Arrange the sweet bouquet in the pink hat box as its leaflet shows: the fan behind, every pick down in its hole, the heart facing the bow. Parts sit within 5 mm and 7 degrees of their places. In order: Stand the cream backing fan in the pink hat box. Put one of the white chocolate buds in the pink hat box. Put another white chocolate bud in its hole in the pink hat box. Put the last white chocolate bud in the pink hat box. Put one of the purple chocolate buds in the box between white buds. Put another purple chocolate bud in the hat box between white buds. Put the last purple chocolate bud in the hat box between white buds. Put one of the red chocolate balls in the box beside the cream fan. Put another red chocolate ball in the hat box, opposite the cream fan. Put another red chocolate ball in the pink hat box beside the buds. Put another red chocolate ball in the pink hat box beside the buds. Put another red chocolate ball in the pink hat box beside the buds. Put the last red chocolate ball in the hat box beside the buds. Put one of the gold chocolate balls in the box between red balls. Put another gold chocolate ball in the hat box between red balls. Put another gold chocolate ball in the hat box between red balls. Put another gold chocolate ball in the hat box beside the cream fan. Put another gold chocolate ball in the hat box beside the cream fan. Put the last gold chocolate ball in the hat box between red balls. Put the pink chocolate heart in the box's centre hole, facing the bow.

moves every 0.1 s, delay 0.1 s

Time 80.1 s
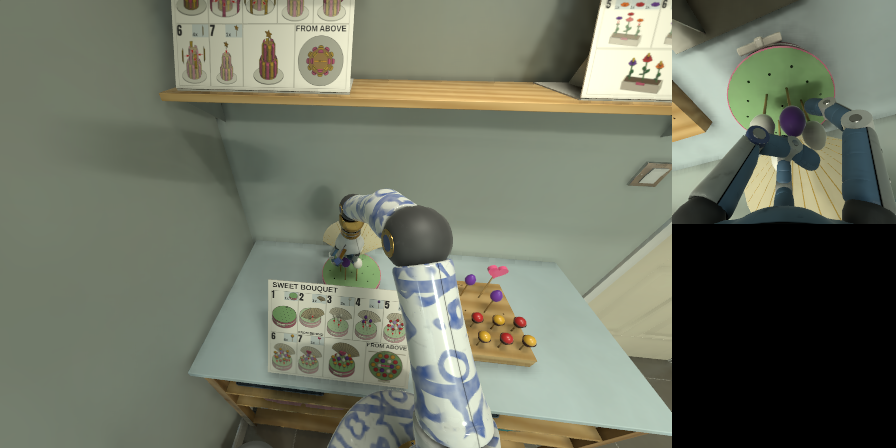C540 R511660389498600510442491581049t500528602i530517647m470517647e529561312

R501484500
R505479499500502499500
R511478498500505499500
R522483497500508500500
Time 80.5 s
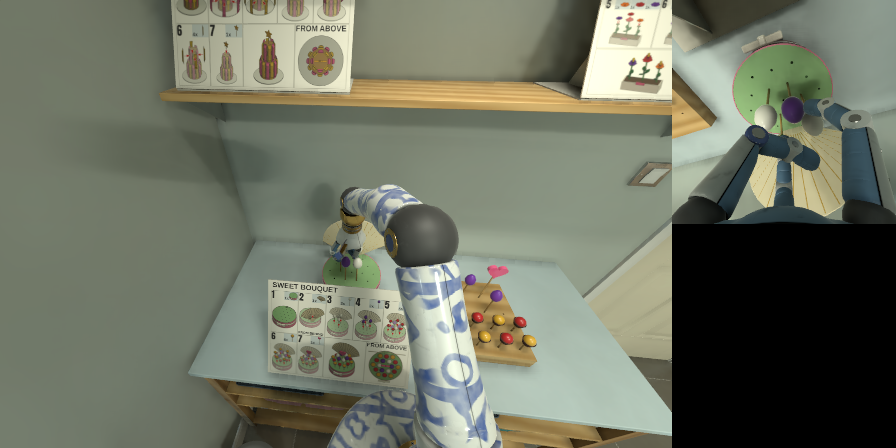C540 R512653388499600510443492582048t500528602i529517647m470517647e530559310

R533490495500511500500
R539495494500515499500
R541498494501517499500
R540500495501518499500
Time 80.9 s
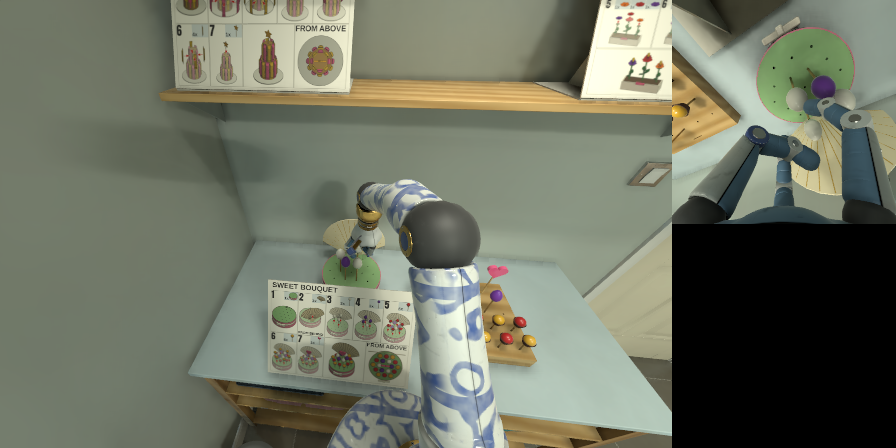C540 R528649386502599511462491592048t500528602i529517647m470517647e535554306

R539501494501519499500
R536502495502519499500
R535502495502519499500
R533503495502519499500
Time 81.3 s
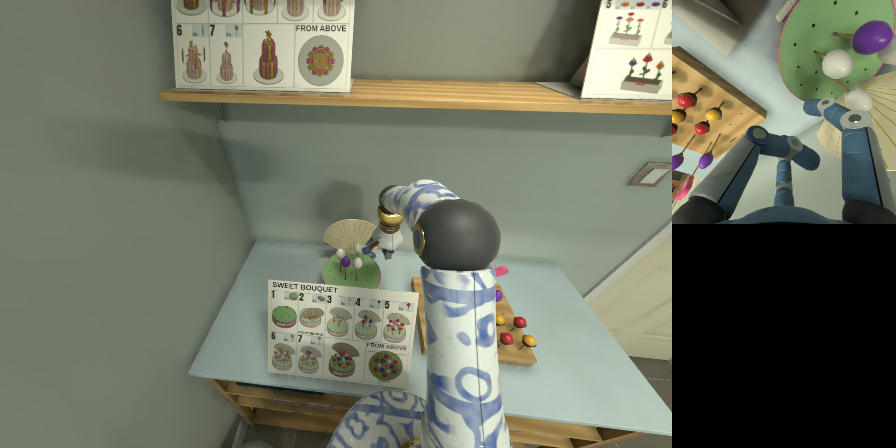C540 R544650384506599512488489599048t500528602i529517647m470517647e538553304

R532502496502519499500
R531502496502519499500
R531502496503519500500
R531503496503519500500
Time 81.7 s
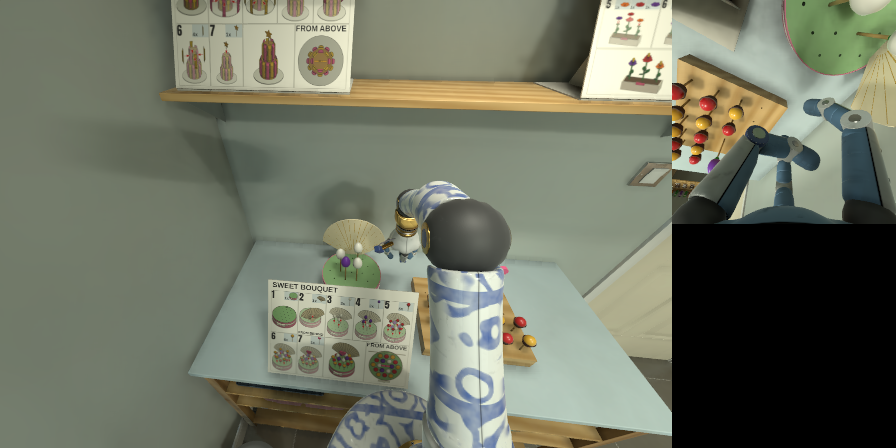C540 R557651383510599513515485598048t500528602i529517647m470517647e540552303

R531502496503519500500
R530502497503519499500
R531503497503519499500
R532503497504519500500
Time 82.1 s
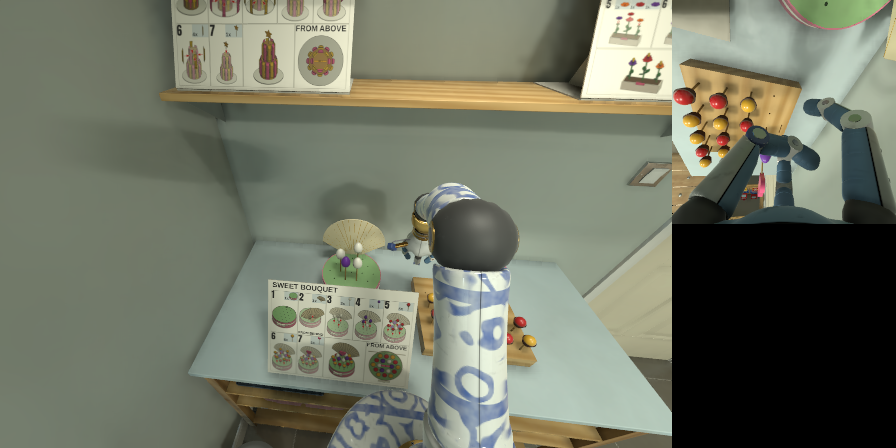C540 R570652381514598514542481589048t500528602i529517647m470517647e542552304

R533503497504518500500
R533503496504518500500
R534503497504518500500
R536503497504519500500
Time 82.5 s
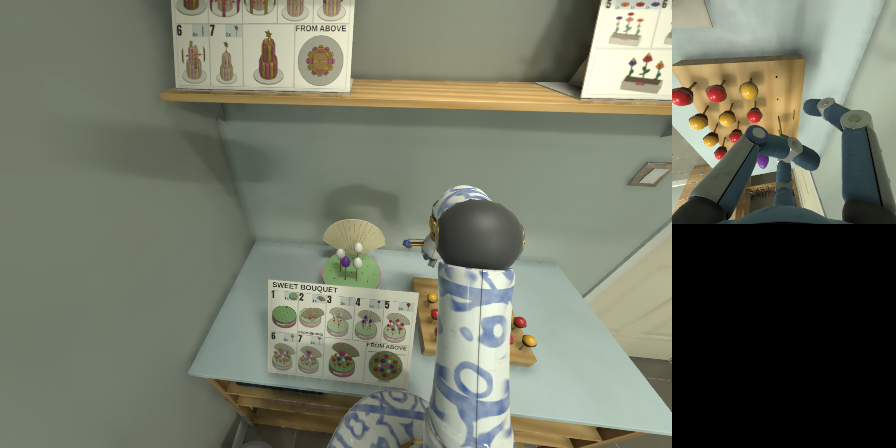C540 R584654380517597516564477574048t500528602i529517647m470517647e545553305

R539503497505519500500
R540504496505518500500
R541504496505516500500
R539504497504514500500
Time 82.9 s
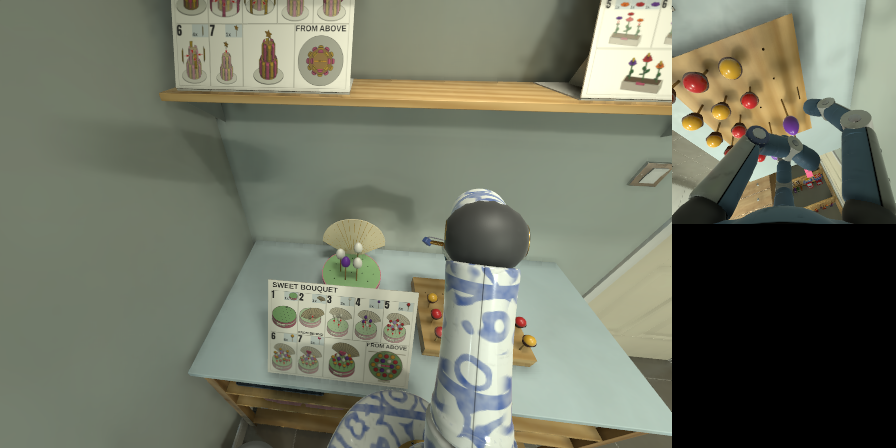C540 R598655379520596517579474555048t500528602i529517647m470517647e548555307

R535504497503512500500
R528504497503508500500
R519504498502505500500
R510502499
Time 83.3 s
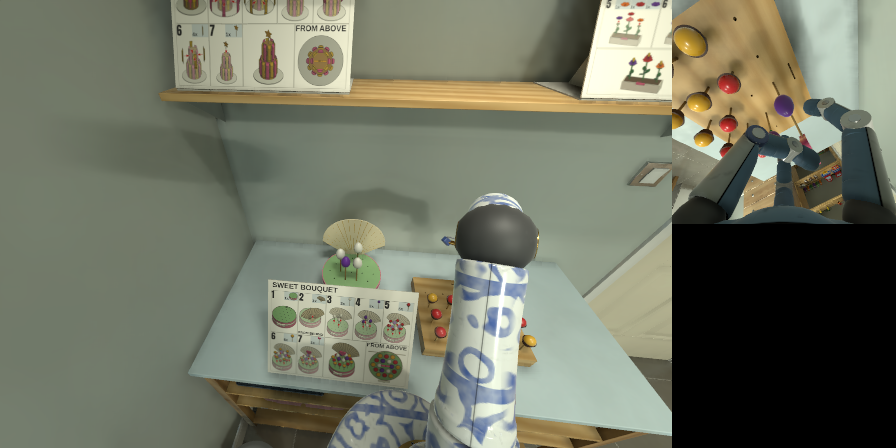C540 R612657378522596518587472541048t500528602i529517647m470517647e555559310

hold
hold
hold
hold
R501506500500501499500
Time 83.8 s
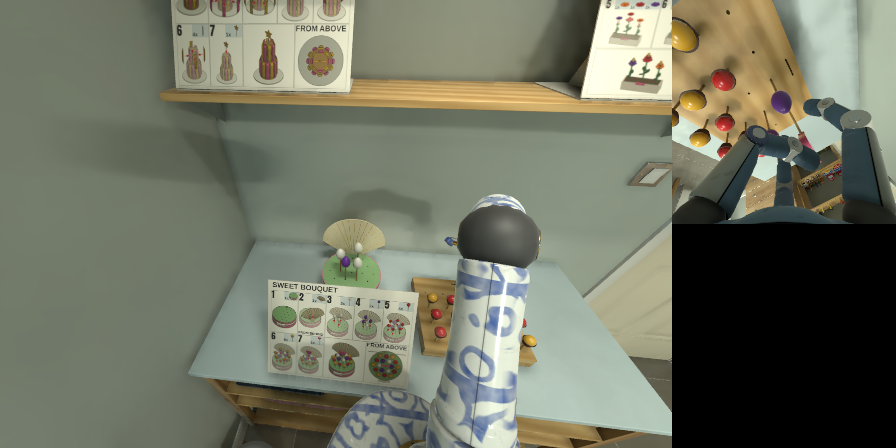C540 R613657378523596518587472541048t500528602i529517647m470517647e555559310

R501512499
R501518499
R502521499
R502520499
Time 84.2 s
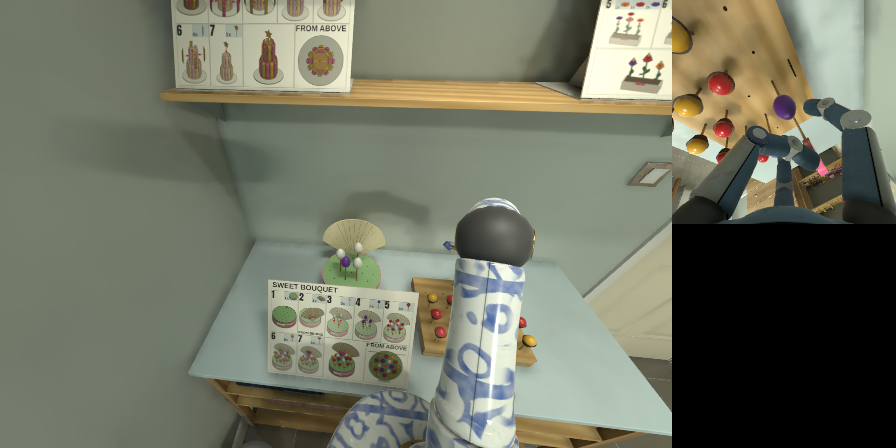C540 R614664377524596518587471540048t500528602i529517647m470517647e556562312

R500518499
R499514500
R499511500
R500506500
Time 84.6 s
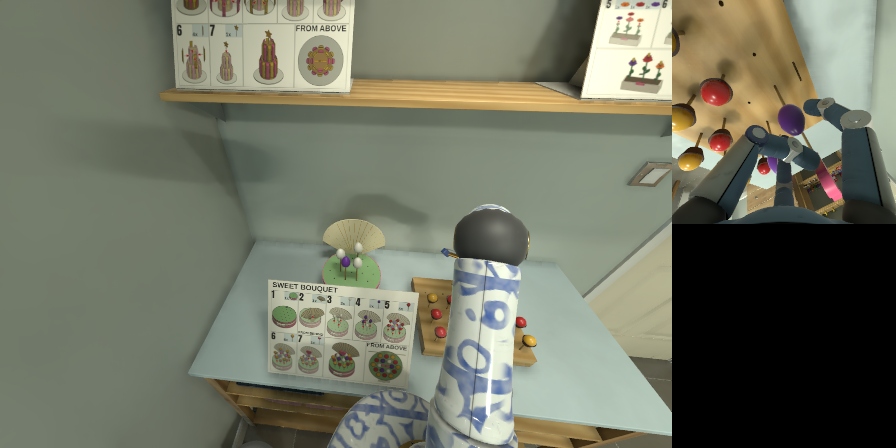C540 R614670377524596518587471540048t500528602i529517647m470517647e557564314

hold
hold
Ri495497500m505497500
Ri496498501m504498501
Ri496498501m504498501
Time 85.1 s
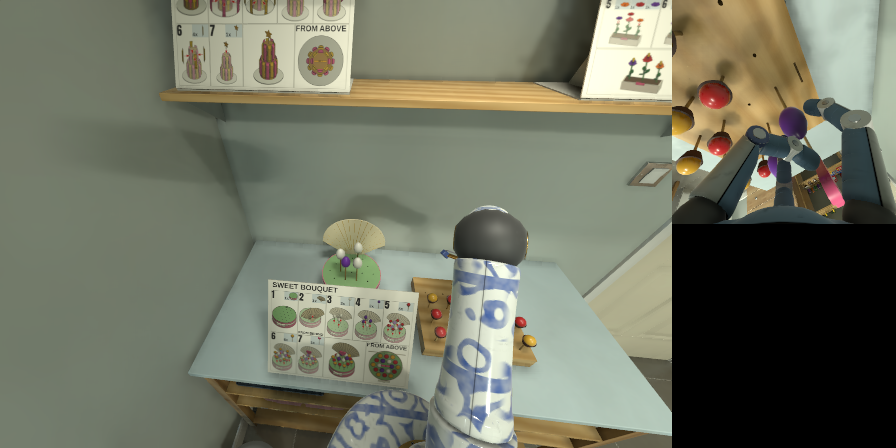C540 R614671377524596518587471540046t500528602i527516647m472516647e557564314

Ri496498501m504498501
Ri496498501m504497501
Ri496498501m504497501
Ri496498501m504497501
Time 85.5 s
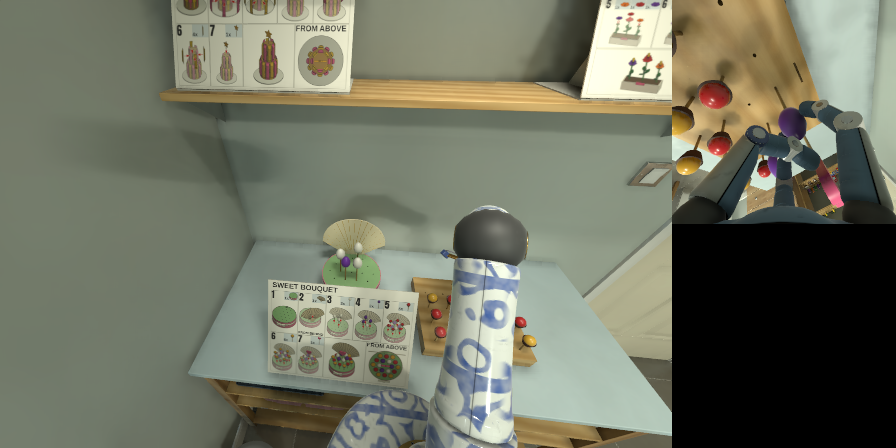C540 R614671377524596518587471540039t500528602i524514648m476514648e557564314

Ri496498501m504498501
Rm504498501
Ri495497500m505498500
Ri494497499m506498499
Rm506498499
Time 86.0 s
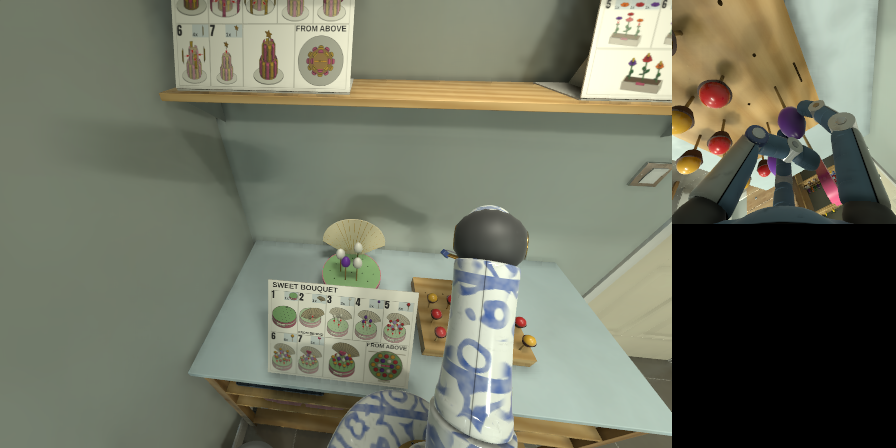C540 R614671377524595518587471540037t500528602i523512651m478512650e557564314

Ri494498499
R500501501
R500500501
R500495501
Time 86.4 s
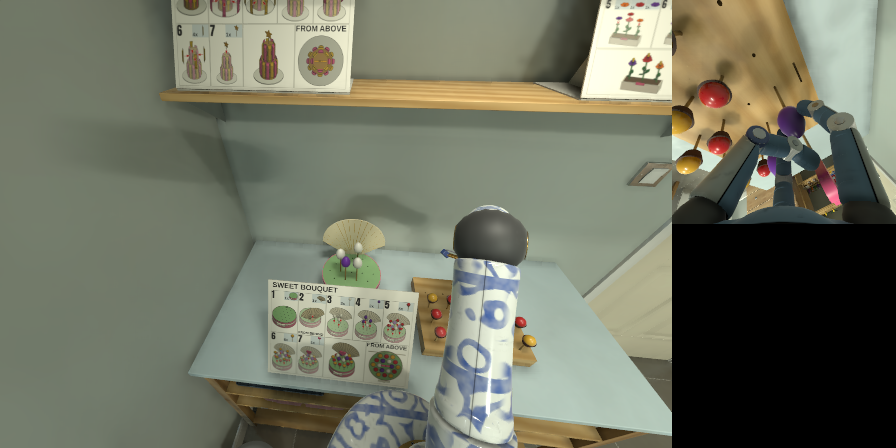C540 R614671378524595518587471540037t500528602i523512651m478512651e557564315

R500488501
R500478501
R499471500
R495468501
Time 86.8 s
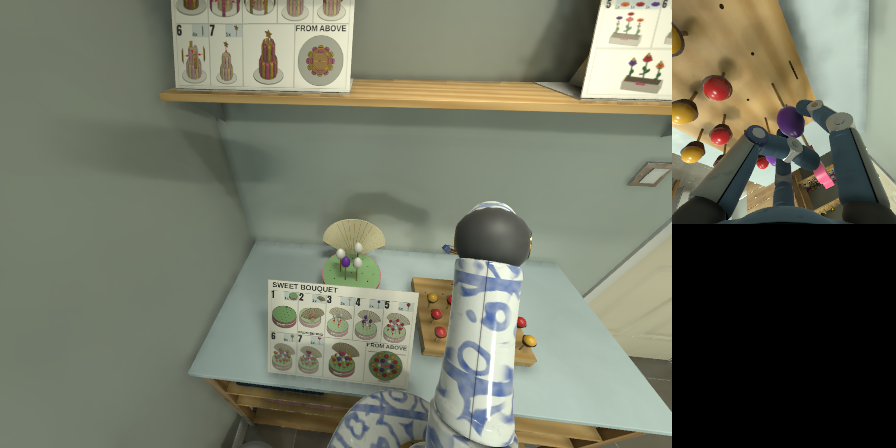C540 R614664378524596518587471540037t500528602i523512651m478511651e556562313

R488468503
R477471507
R466473510500500500500
R458476513
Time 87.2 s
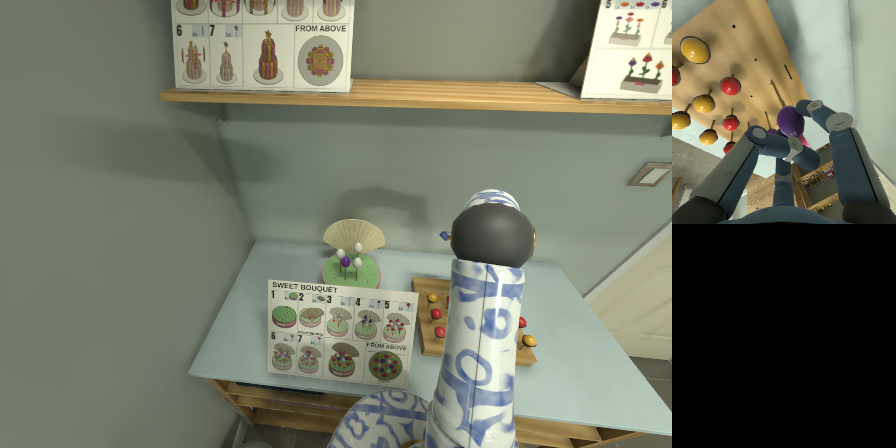C540 R605650380524595518587471540037t500528602i523512651m478511651e549556307

R453476514
R451478514
R450479514
R450479515
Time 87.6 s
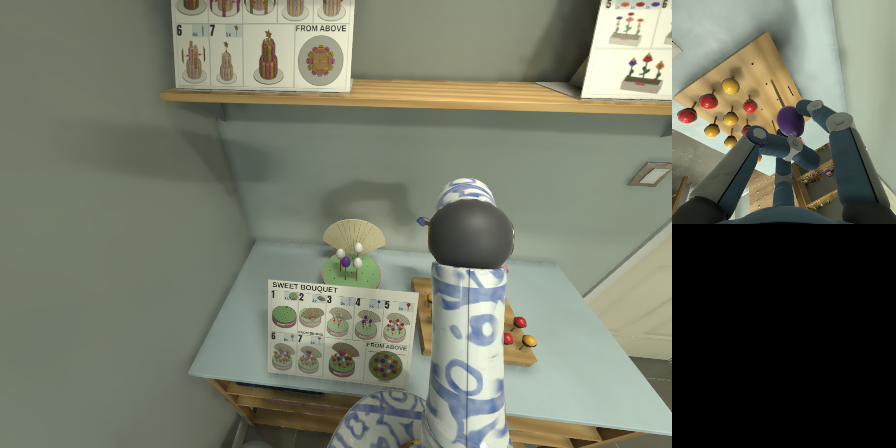C540 R585641386524595519587471540037t500528602i523512651m478511651e539553304

R451479515
R450480515
R450480514
R450480513501500501500e478502498
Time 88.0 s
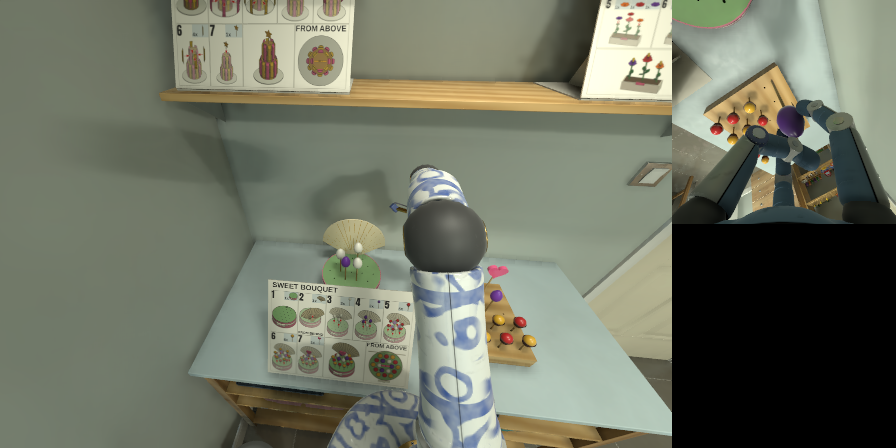C540 R564632392524595518587471540037t500528602i523512651m478511651e531553303

R450480511503500501500e479501497
R449480510504500500500
R449481509504500500500
R448481508505499501500
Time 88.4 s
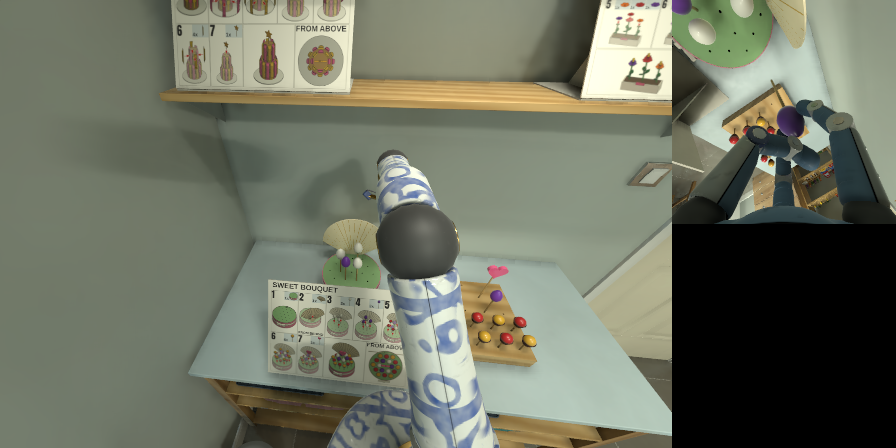C540 R543624396523594523587469538037t500528602i523512651m478511651e523554302

R448482508505499501500
R449485510503500501500
R451490513502500501500
R457499513
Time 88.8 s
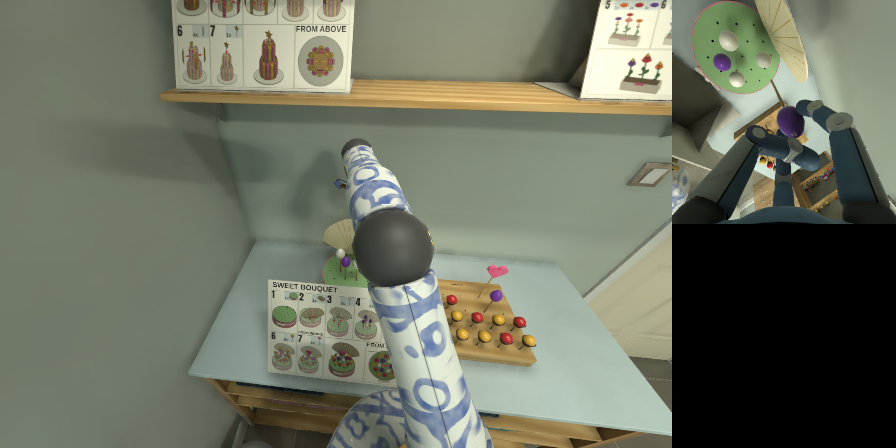C540 R522618401522593528587468537037t500528602i523512651m478511651e516557302

R464508511500500501500
R475519509499500501500
R484530508498500501500
R492539507497500500500
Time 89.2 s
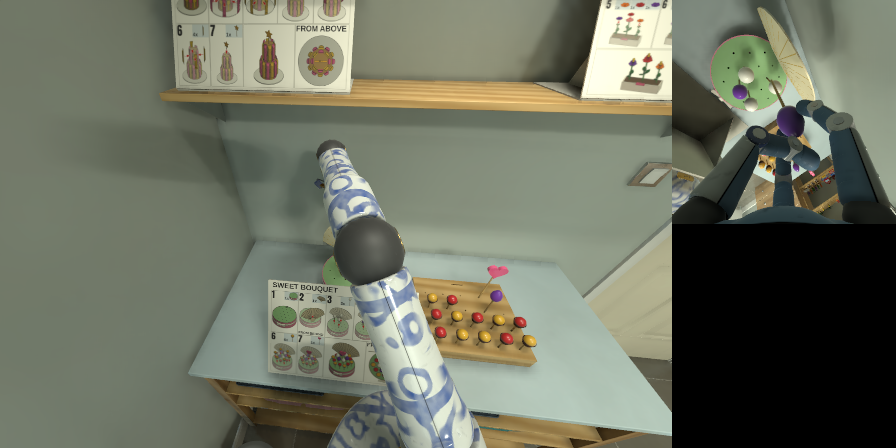C540 R510625404521594526588470537037t500528602i523512651m478511651e511564308

R497543507496499500500
R498540508495499499500
R499535507495500499500
R499526505496500500500
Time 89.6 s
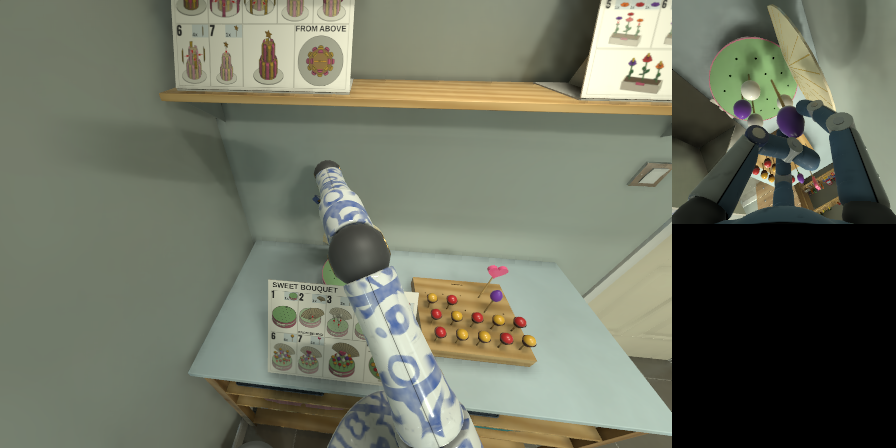C540 R508642407523595520587471540037t500528602i523512651m478511651e509574315

R500518502
R500510500500500500500
hold
hold
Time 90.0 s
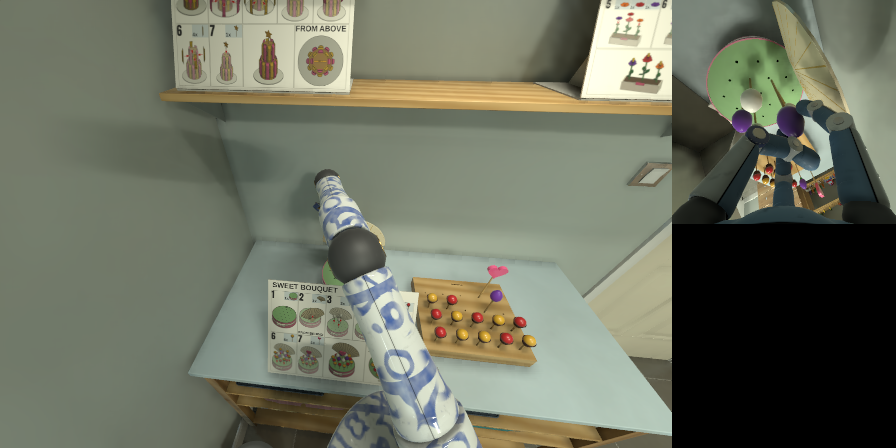C540 R508647408523596518587472540037t500528602i523512651m478511651e509576317

R501499500
hold
hold
R500501499
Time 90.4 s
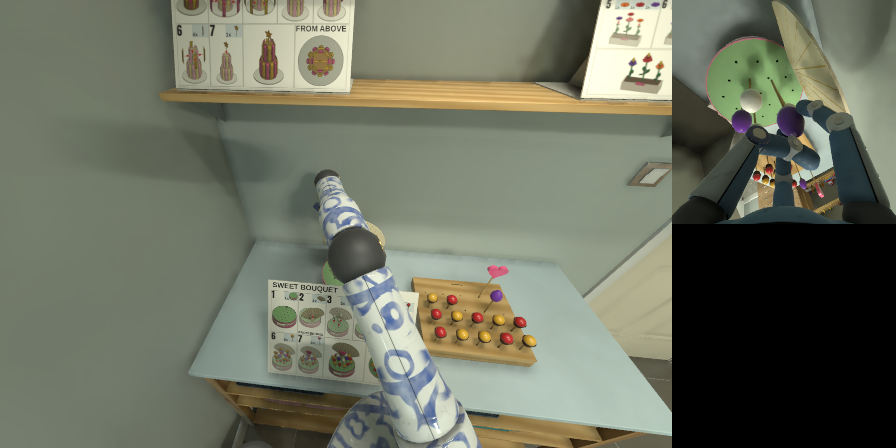C540 R508647408523596518587472540037t500528602i523512651m478511651e509576317

R501503499
R501504498
R501505498
R500505497
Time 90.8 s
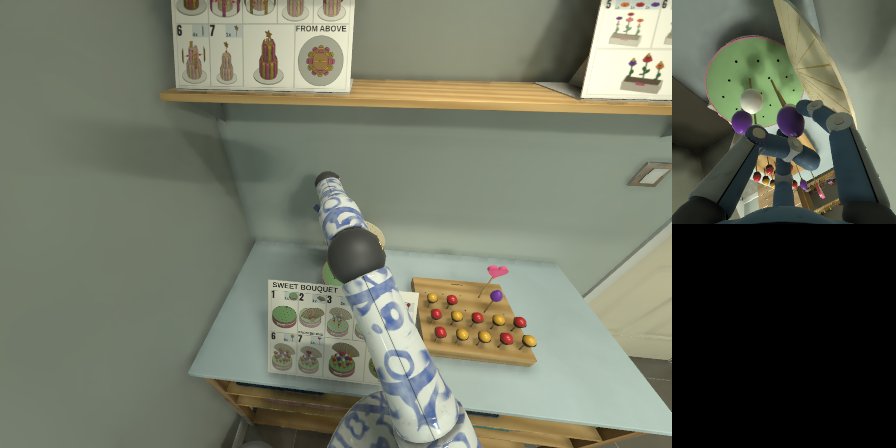C540 R509648407523596518587472540037t500528602i523512651m478511651e508576317

R500506498
R500505499
R501506500
R500506500
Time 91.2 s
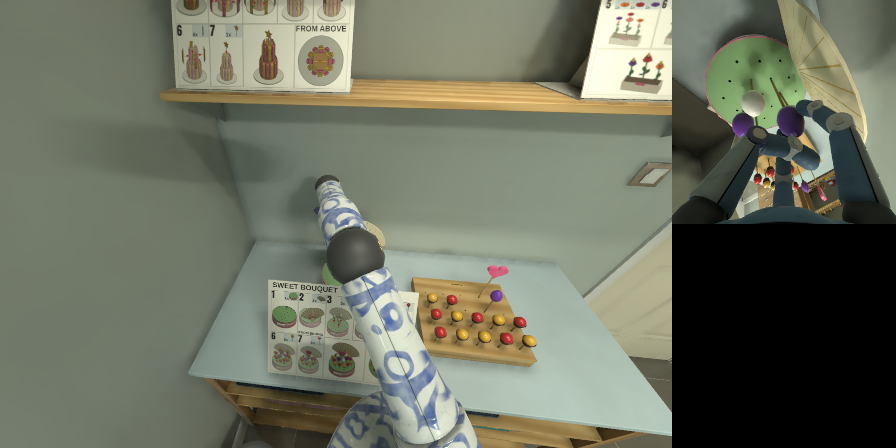C540 R509651407523596518587472540037t500528602i523512651m478511651e508576317

R500506500
R500505500
R500505501499500500500
R499505501
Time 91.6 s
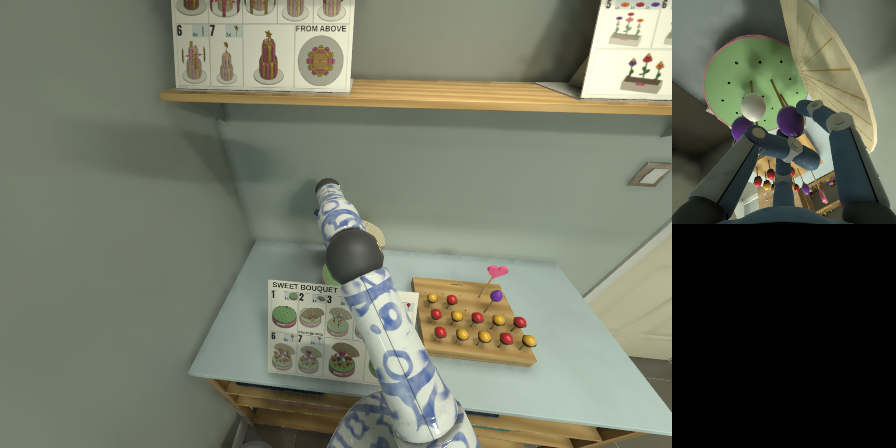C540 R509653407523596518587472540037t500528602i523512651m478511651e508577317

R499506502499500499500
R499506501499500499500
R499506502
R500505501499500500500
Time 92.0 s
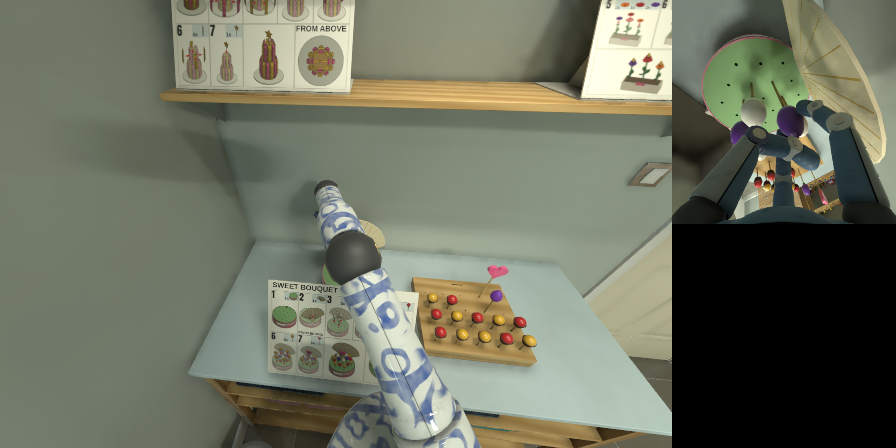C540 R508656408524596516587472541037t500528602i523512651m478511651e507580319

R500505501
R500506500
R500506500
R500505500
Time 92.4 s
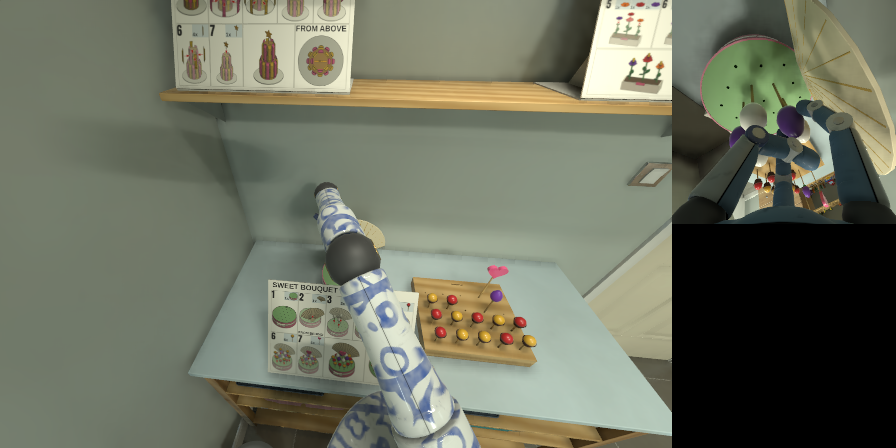C540 R508658408524596516587472541037t500528602i523512651m478511651e507582320

R500505500
R500505500
R500505500
R500504500
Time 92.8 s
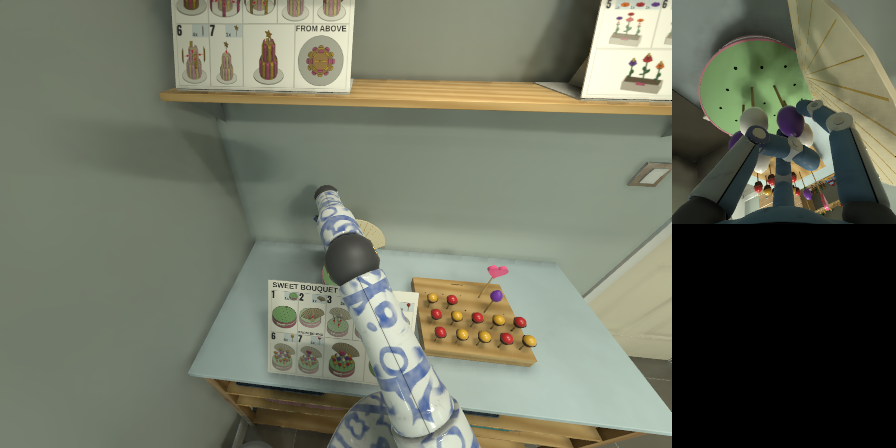C540 R508661408524596516587472541037t500528602i523512651m478511651e507582320

hold
hold
hold
Ri506503500m494503500
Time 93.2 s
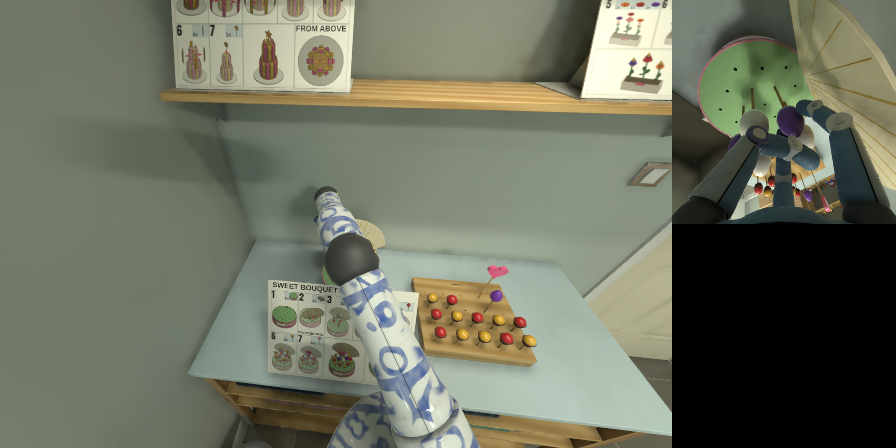C540 R508661408524596516587472541037t500528602i523512651m478511651e507583320

hold
hold
Ri504503499m496503499
Ri503503499m496503499
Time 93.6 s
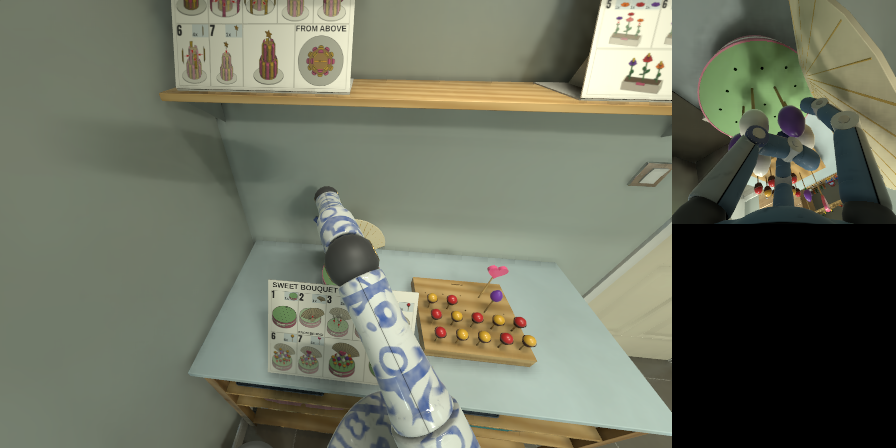C540 R508661408524596516587472541045t500528602i529515651m472514651e507583320

Ri503504499m497503499
Ri503503499m497503499
Ri502502499m498502499
Ri501501499m499501499
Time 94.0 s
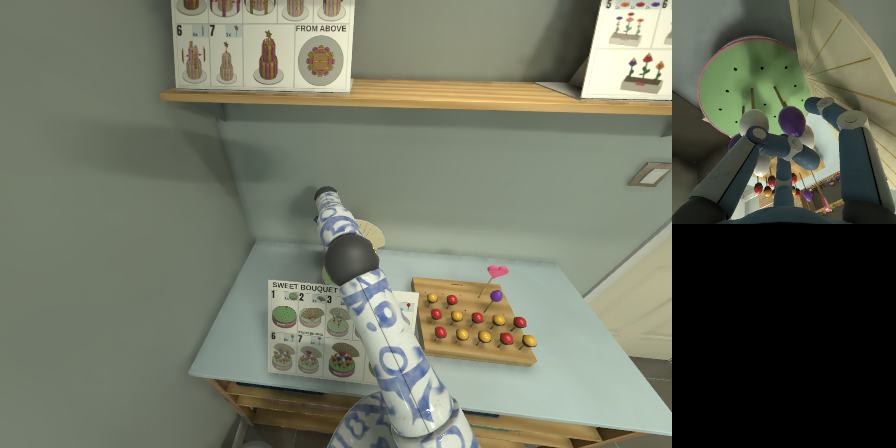C540 R508661408524596516587472541051t500528602i532518649m469517649e507583320

Ri500500498m500500498
Ri499499498
Ri498499498m501499498
R500498500m501500499
R500492500
R501484499
R505478498499499500500
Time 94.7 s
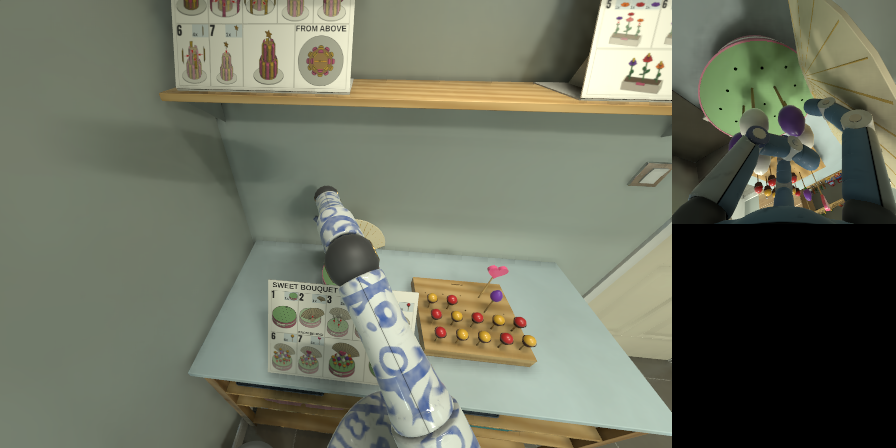C540 R508659408524596516587472541049t500528602i530517647m470517647e507581320

R510477496499498500500
R521482493498497500500
R531487489497496501500
R540492485496494502500
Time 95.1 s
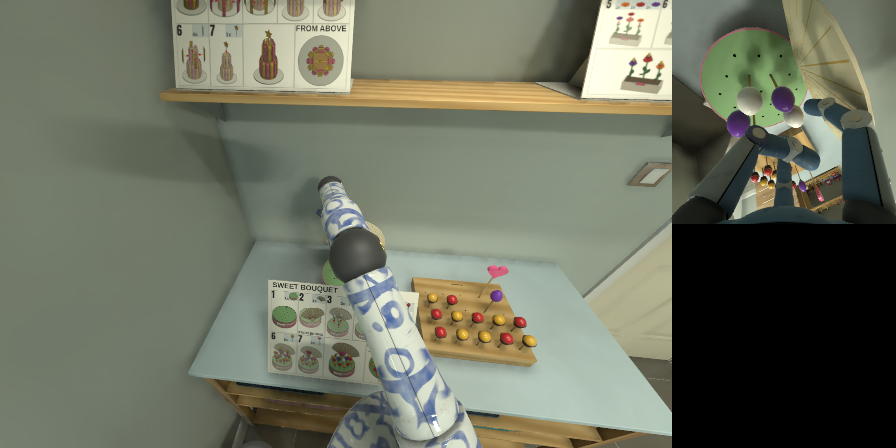C540 R514651406523596515585473544049t500528602i530517647m470517647e512574317

R546495483495492502500
R550497481494491502500
R552499481494490503500
R552499481494489503500
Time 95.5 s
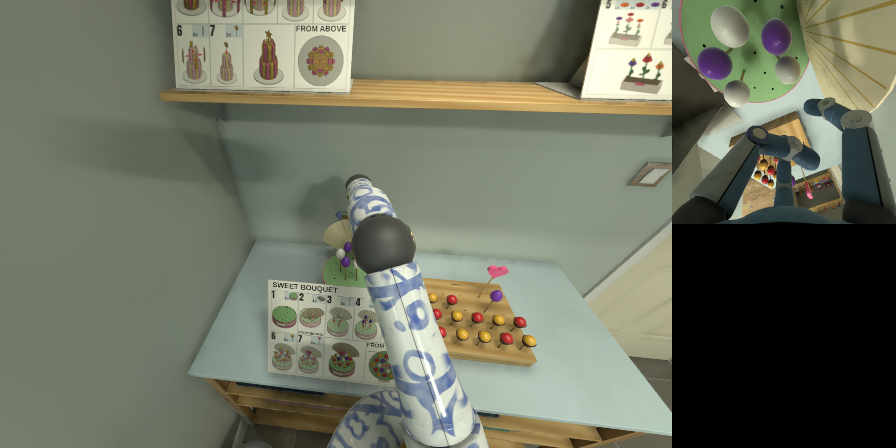C540 R533649399518598511580479556049t500528602i530517647m470517647e523564314

R552500480494489504500
R552500481493488504500
R552500482493488504500
R552500482494487504500
